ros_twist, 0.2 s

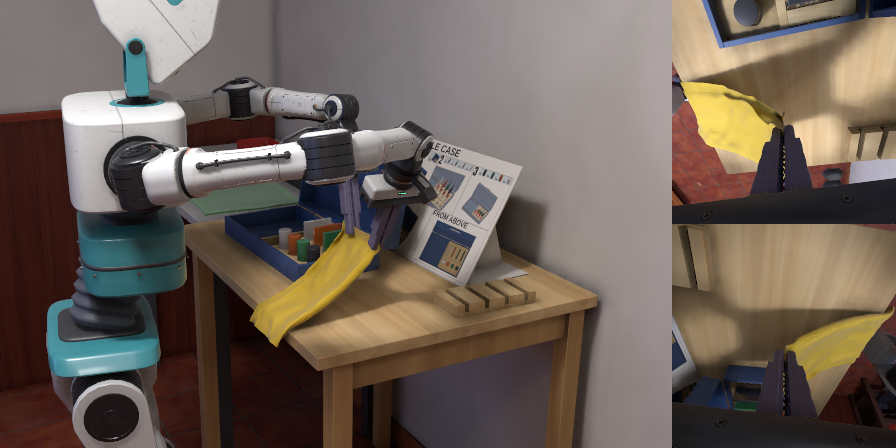R 526 -70 156, -11 43 -90, -99 -17 4, 3. L 509 32 156, 1 -29 -96, 99 16 -4, 3. Base. Camera -71 -1671 744, 29 91 -31, 95 -30 0

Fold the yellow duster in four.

right_twist: {linear: {x: 0.162, y: 0.026, z: -0.037}, angular: {x: -0.01, y: -0.07, z: 0.01}}
right_gripper: {position: 0.004}
left_twist: {linear: {x: 0.161, y: 0.031, z: -0.044}, angular: {x: 0.01, y: -0.08, z: 0.00}}
left_gripper: {position: 0.003}
cmd_vel: {linear: {x: 0.000, y: 0.000}, angular: {z: 0.00}}
